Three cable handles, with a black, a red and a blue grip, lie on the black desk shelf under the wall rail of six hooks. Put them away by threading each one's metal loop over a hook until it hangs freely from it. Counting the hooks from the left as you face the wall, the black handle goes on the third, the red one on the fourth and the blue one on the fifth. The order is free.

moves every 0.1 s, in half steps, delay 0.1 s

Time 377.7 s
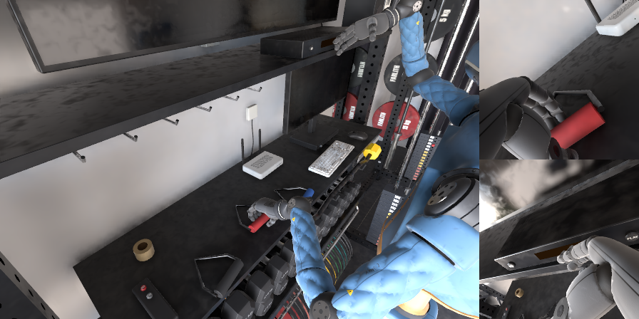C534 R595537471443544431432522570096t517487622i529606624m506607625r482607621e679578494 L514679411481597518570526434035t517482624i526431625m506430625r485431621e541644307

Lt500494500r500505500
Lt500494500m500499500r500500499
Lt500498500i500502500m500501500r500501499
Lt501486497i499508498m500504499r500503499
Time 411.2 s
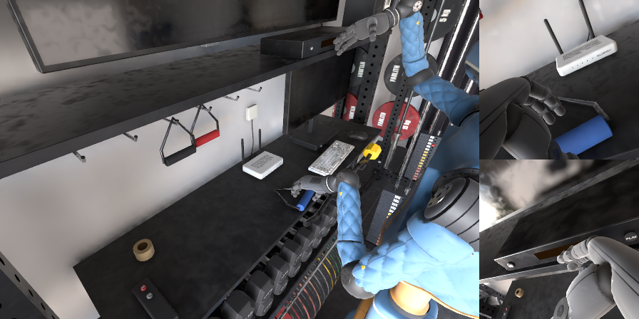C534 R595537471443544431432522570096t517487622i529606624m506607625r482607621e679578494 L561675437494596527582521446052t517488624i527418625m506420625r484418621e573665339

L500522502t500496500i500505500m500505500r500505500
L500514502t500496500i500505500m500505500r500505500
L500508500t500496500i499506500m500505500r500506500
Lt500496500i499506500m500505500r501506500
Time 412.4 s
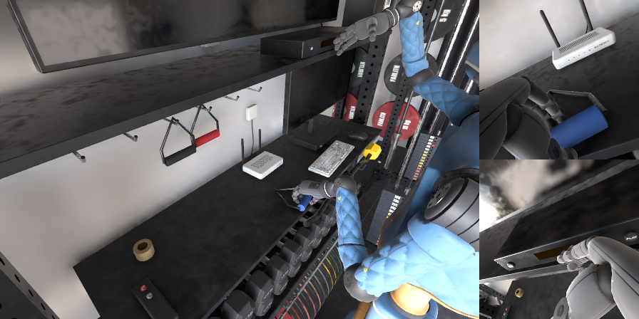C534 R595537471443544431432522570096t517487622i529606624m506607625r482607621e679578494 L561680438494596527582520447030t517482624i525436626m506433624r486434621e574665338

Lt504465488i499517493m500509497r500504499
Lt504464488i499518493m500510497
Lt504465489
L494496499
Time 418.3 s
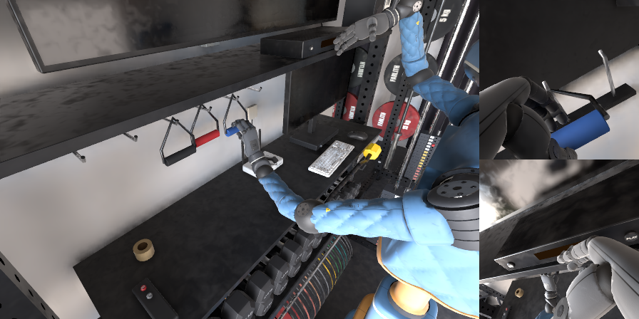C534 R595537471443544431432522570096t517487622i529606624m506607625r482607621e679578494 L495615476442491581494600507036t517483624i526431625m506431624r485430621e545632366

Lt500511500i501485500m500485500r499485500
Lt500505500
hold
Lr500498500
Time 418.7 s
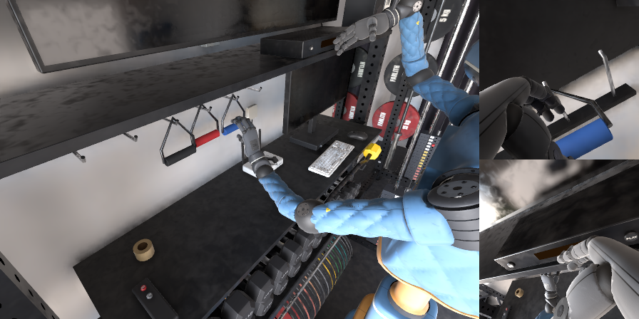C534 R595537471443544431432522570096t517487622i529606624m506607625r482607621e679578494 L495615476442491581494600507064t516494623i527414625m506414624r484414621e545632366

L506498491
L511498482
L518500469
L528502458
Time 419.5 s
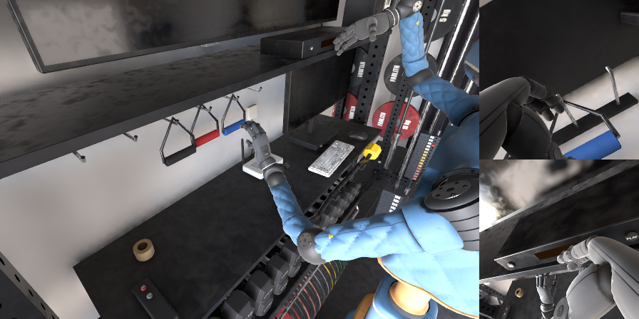C534 R595537471443544431432522570096t517487622i529606624m506607625r482607621e679578494 L506616463442495581497600504064t516494623i527414625m506413624r484413621e544643350

L552494450493500493500e529542450
L542494459495500495500e525530462
L528496470497502495500
L517498483
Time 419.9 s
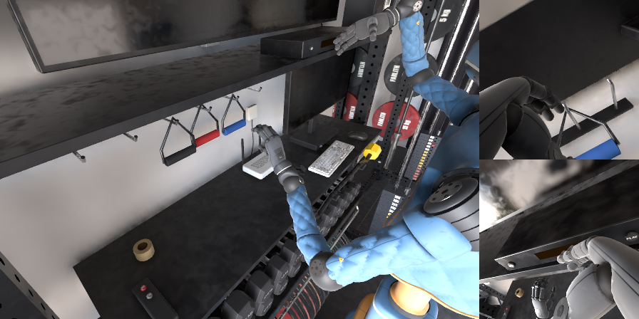C534 R595537471443544431432522570096t517487622i529606624m506607625r482607621e679578494 L516615453442503581503600498064t516494623i527414625m506413624r484413621e550652338

L508496491500500500500
hold
L501496496
hold
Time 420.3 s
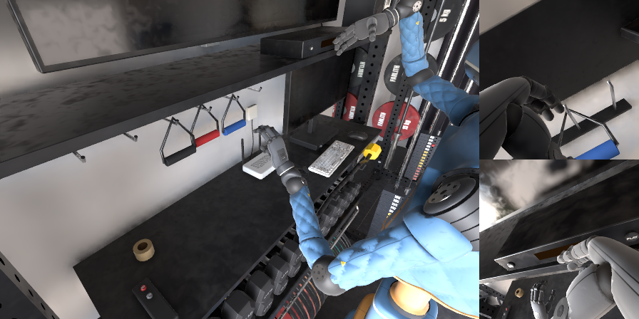C534 R595537471443544431432522570096t517487622i529606624m506607625r482607621e679578494 L517616452442504582503600497064t516494623i527414625m506413624r484413621e551654336

hold
hold
hold
hold
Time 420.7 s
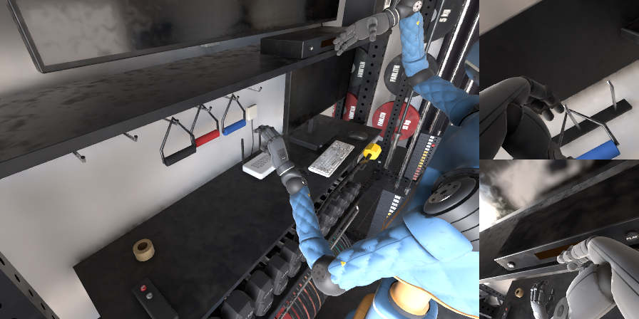C534 R595537471443544431432522570096t517487622i529606624m506607625r482607621e679578494 L517615452442504582503600497064t516494623i527414625m506413624r484413621e551654336

hold
hold
hold
hold
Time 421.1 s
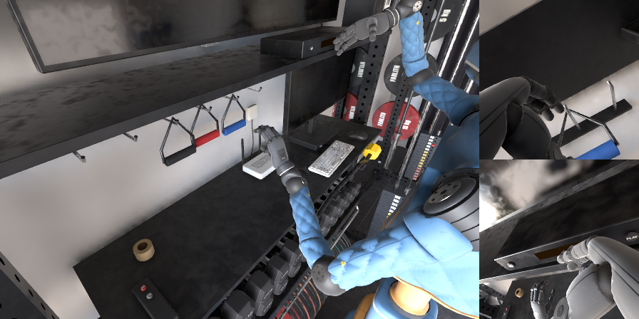C534 R595537471443544431432522570096t517487622i529606624m506607625r482607621e679578494 L517615452442504582503600497064t516494623i527414625m506413624r484413621e551654336

done
